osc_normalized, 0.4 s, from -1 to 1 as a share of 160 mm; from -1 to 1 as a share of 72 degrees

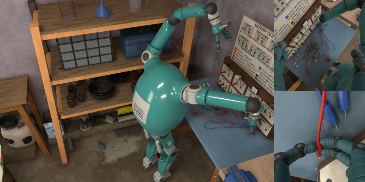R 429 -491 16, 15 -16 -98, 89 46 6, 5, tips 0 -12 129, 12 9 130, -12 10 130. L 283 -175 612, 26 -45 -85, -93 -34 -11, 126, tips 0 75 145, 12 -74 147, -12 -74 147. Base. Camera -852 -961 1350, 41 63 -66, 84 -54 0

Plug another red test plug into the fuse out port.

[-0.162, 0.139, 0.451, 0.019, -0.034, 0.071, 1.00, 0.000, -0.009, 0.012, 0.000, 0.007, 0.005, 0.000, 0.005, 0.008, 0.000, 0.000, 0.000, 0.000, 0.000, 0.000, -1.00, 0.000, 0.000, 0.000, 0.000, 0.000, 0.000, 0.000, 0.000, 0.000, 0.000, 0.000, 0.000]
